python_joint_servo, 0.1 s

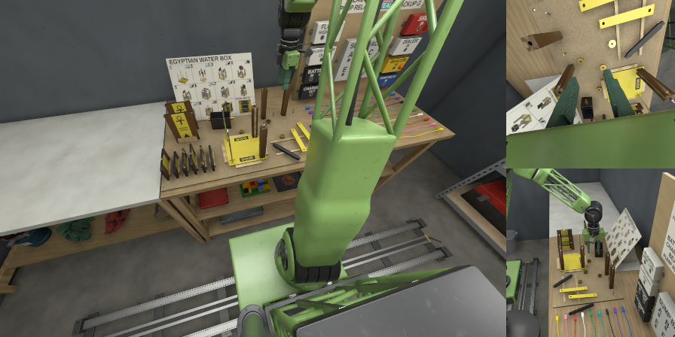R joints 12 16 112 0 52 78, 670 -123 226, -1 1 -100, -100 -1 1, 42. Torso joints 546. Camera 11 177 599, 57 -15 -81, -25 -97 0
arm.servo_j([0.201, 0.280, 1.963, 0.006, 0.907, 1.360])
arm.gripper.move(0.042)
torso.move(0.546)

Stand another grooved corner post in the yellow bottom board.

arm.servo_j([0.234, 0.340, 1.866, 0.001, 0.938, 1.330])
